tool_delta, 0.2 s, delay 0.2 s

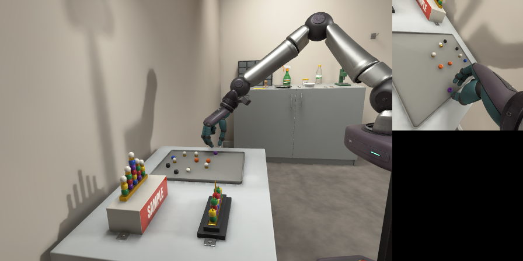R 60 314 964, 0 100 0, -95 0 -31, 20, tips 15 29 124, 24 64 125, 6 64 125, -10 40 66, -21 39 60. Base. Camera 365, -1 26 97, 100 5 0

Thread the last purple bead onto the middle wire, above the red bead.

R500500528500500500501t500500500i500500500m500500500r500500499l500500500 B500500500
